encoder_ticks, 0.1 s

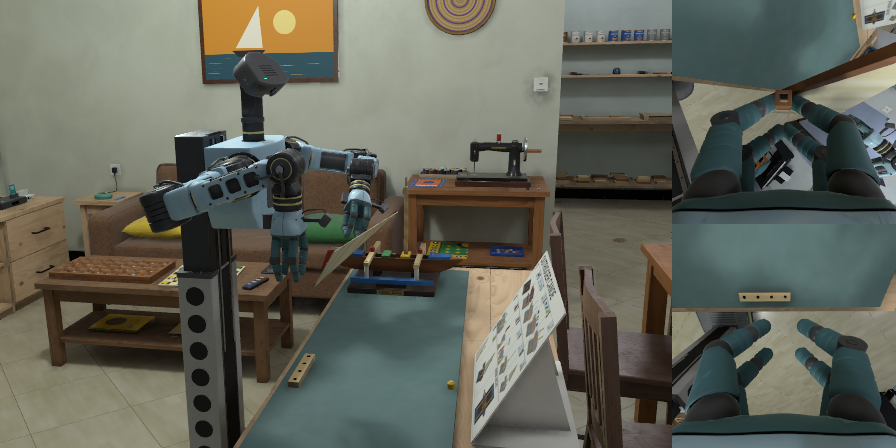R joints 107 109 -88 107 90 -109 89, 301 -542 263, 0 1 -100, 0 -100 -1, 26, tips 19 -21 131, 19 21 131, -19 21 131, -19 -21 131. L joints 76 40 -81 127 -95 51 23, 349 -68 226, 1 -72 -70, 47 -61 64, 9, tips 18 12 130, 19 -13 131, -19 -5 130, -19 5 130. Torso joints 712. Base. Camera 683 -1881 687, -20 95 -23, 98 20 -2
3270,3284,1047,3265,3076,806,3056,26,19,-21,131,19,21,131,-19,21,131,-19,-21,131,2910,2504,1131,3491,963,2626,2307,9,18,12,130,19,-13,131,-19,-5,130,-19,5,130,712,0,0,2048

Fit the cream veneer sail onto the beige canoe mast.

3270,3284,1048,3266,3075,807,3056,26,19,-21,131,19,21,131,-19,21,131,-19,-22,131,2934,2630,1187,3597,1060,2662,2030,0,18,-12,117,19,25,106,-19,27,105,-19,-28,105,712,0,0,2048
